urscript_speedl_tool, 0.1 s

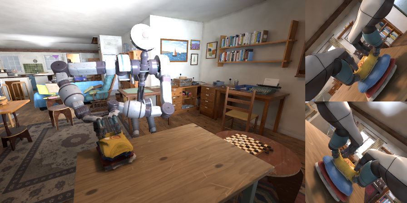R -328 430 756, 35 77 -54, 71 -59 -38, 6, tips 23 46 153, 30 74 155, 6 72 155. L -240 431 817, 39 77 -51, -10 59 80, 6, tips 21 -45 153, 30 -71 155, 6 -71 155. Base. Camera 1308, 0 27 96, 100 2 0

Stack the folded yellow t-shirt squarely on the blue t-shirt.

speedl(in_tool([-0.001, -0.008, 0.002, 0.00, 0.00, 0.00]), a=5) # right
rq_move(224) # right
set_thumb([-0.006, 0.013, 0.006]) # right
set_index([-0.001, -0.025, -0.002]) # right
set_middle([-0.005, -0.016, 0.009]) # right
speedl(in_tool([0.005, 0.009, 0.001, 0.00, 0.00, 0.00]), a=5) # left
rq_move(235) # left
set_thumb([0.000, -0.009, 0.002]) # left
set_index([-0.002, 0.015, 0.009]) # left
set_middle([0.003, 0.014, 0.008]) # left
set_base([0.000, 0.000, 0.00])
